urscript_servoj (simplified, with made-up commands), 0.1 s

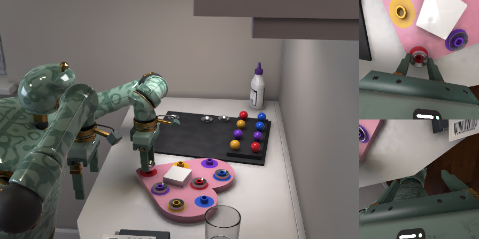R joints 155 48 -81 123 -91 133 -144, 369 -184 160, 0 0 -100, 0 -100 0, 110. L joints 127 26 -77 112 -118 130 35, 469 75 57, 1 1 -100, -13 -99 -1, 43. Torso joints 101. Base. Camera 713 -1133 808, -11 89 -44, 99 12 -1
right: servoj([2.7074, 0.8330, -1.4119, 2.1498, -1.5924, 2.3238, -2.5209])
right: rq_move(0)
left: servoj([2.2160, 0.4490, -1.3360, 1.9535, -2.0574, 2.2730, 0.6138])
left: rq_move(156)
set_torso([0.101])
set_base([0.000, 0.000, 0.0000])

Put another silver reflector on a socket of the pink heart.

left: servoj([2.2032, 0.4540, -1.3386, 1.9661, -2.0634, 2.2645, 0.6230])
left: rq_move(160)
set_base([0.000, 0.000, 0.0002])
